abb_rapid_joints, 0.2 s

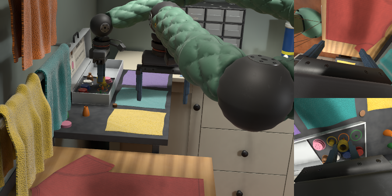R joints 100 49 -116 81 100 -72 29, 894 -429 88, 0 0 -100, 0 100 0, 33. L joints 99 50 -93 125 97 -90 -15, 620 160 252, 0 0 -100, 100 0 0, 110. Torso joints 679. Base. Camera 562 1331 708, 8 -93 -37, -99 -10 4
T_ROB_R: MoveAbsJ [100.0,48.9,-116.4,81.0,99.6,-72.2,29.1], vmax, fine, tool0;
T_ROB_R: g_MoveTo 33.5;
T_ROB_L: MoveAbsJ [99.3,50.1,-92.6,124.9,97.2,-90.2,-15.3], vmax, fine, tool0;
T_ROB_L: g_MoveTo 110.0;
Set_torso [679.4];
Set_base [0.0,0.0,0.0];

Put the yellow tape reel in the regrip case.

T_ROB_R: MoveAbsJ [99.7,50.6,-116.0,80.4,99.2,-72.6,26.9], vmax, fine, tool0;
T_ROB_R: g_MoveTo 31.4;
